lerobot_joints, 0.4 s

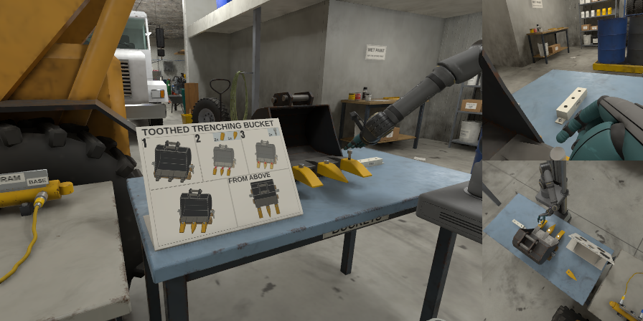R joints -68 17 -14 118 116 -65 13, 433 213 139, 76 15 -63, 17 -99 -2, 18, tips 13 18 104, 13 61 105, 6 36 62. Torso joints 523. Base. Camera -302 1037 378, 86 -43 -27, -45 -89 0
{"j1.pos": -67.6, "j2.pos": 17.2, "j3.pos": -14.1, "j4.pos": 117.9, "j5.pos": 115.6, "j6.pos": -64.6, "j7.pos": 13.2, "grip.pos": 23, "thumb_x.pos": 12.8, "thumb_y.pos": 17.7, "thumb_z.pos": 104.4, "index_x.pos": 12.6, "index_y.pos": 60.8, "index_z.pos": 105.0, "middle_x.pos": 5.6, "middle_y.pos": 36.3, "middle_z.pos": 61.8, "t1.pos": 522.8, "forward.pos": 0.0, "left.pos": 0.0, "turn_left.pos": 0.0}

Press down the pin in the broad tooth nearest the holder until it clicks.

{"j1.pos": -69.7, "j2.pos": 21.0, "j3.pos": -15.6, "j4.pos": 116.8, "j5.pos": 116.3, "j6.pos": -63.3, "j7.pos": 15.4, "grip.pos": 23, "thumb_x.pos": 13.3, "thumb_y.pos": 18.1, "thumb_z.pos": 104.4, "index_x.pos": 13.1, "index_y.pos": 60.3, "index_z.pos": 104.8, "middle_x.pos": 5.6, "middle_y.pos": 36.5, "middle_z.pos": 61.6, "t1.pos": 522.6, "forward.pos": 0.1, "left.pos": -0.1, "turn_left.pos": 0.0}
